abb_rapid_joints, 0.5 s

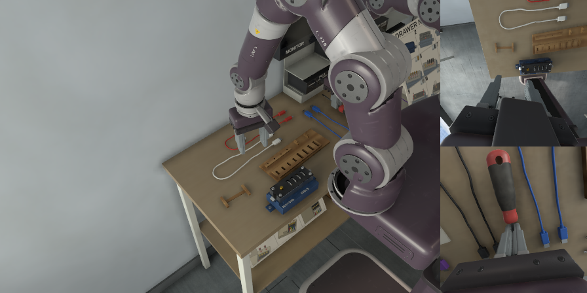R joints 10 60 30 67 0 27 -2, 475 -262 25, -6 1 -100, 14 99 0, 5. L joints 8 14 18 124 0 24 -25, 355 229 255, 0 0 -100, -29 -96 0, 52. Torso joints 816. Base. Camera -156 618 940, 60 -34 -73, -59 -80 -11
T_ROB_R: MoveAbsJ [10.0,60.2,29.7,67.2,-0.4,26.6,-1.8], vmax, fine, tool0;
T_ROB_R: g_MoveTo 5.2;
T_ROB_L: MoveAbsJ [7.9,14.0,17.7,123.9,0.1,24.3,-24.9], vmax, fine, tool0;
T_ROB_L: g_MoveTo 51.9;
Set_torso [816.5];
Set_base [0.0,0.0,0.0];

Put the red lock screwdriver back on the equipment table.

T_ROB_R: MoveAbsJ [10.0,61.0,29.5,66.6,-0.3,26.6,-1.8], vmax, fine, tool0;
T_ROB_R: g_MoveTo 0.2;
T_ROB_L: MoveAbsJ [7.9,14.0,17.6,123.8,0.1,24.3,-24.9], vmax, fine, tool0;
